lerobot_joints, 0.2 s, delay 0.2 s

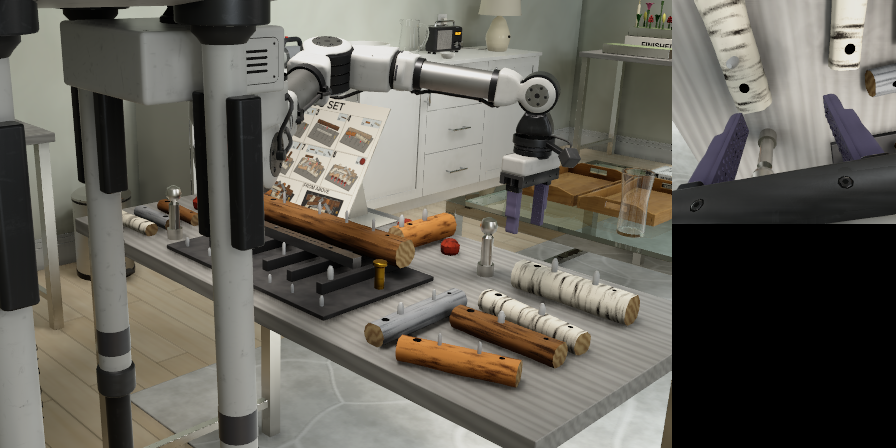R joints -34 103 94 96 77 85 28, 754 -128 143, -1 1 -100, -100 -2 1, 67. Torso joints 594. Base. Camera -425 -903 565, 65 69 -30, 73 -68 2
{"j1.pos": -33.9, "j2.pos": 103.1, "j3.pos": 94.2, "j4.pos": 95.9, "j5.pos": 77.3, "j6.pos": 85.3, "j7.pos": 27.8, "grip.pos": 61, "t1.pos": 593.7, "forward.pos": 0.0, "left.pos": 0.0, "turn_left.pos": 0.0}

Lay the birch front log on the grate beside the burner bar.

{"j1.pos": -20.4, "j2.pos": 100.1, "j3.pos": 97.3, "j4.pos": 84.8, "j5.pos": 79.5, "j6.pos": 83.9, "j7.pos": 25.7, "grip.pos": 61, "t1.pos": 593.7, "forward.pos": -0.2, "left.pos": 0.2, "turn_left.pos": 0.0}
